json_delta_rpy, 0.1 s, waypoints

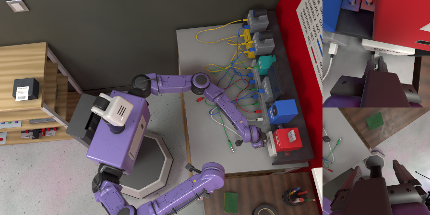R 491 -114 308, 0 0 -100, -1 -100 0, 94. L 725 209 37, 48 19 -85, 37 -93 0, 14. Base. Camera 423 -271 1528, -17 32 -93, 95 30 -7

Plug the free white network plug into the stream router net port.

{"right": {"position": {"x": -0.1, "y": 0.4, "z": -0.2}, "rotation": {"roll": 0.1, "pitch": 0.1, "yaw": 0.4}}, "left": {"position": {"x": 12.7, "y": 6.0, "z": -0.1}, "rotation": {"roll": 0.3, "pitch": -0.6, "yaw": 0.1}, "grip": 0.00}, "base": {"forward": -0.3, "left": 0.0, "turn_left": 0.0}}
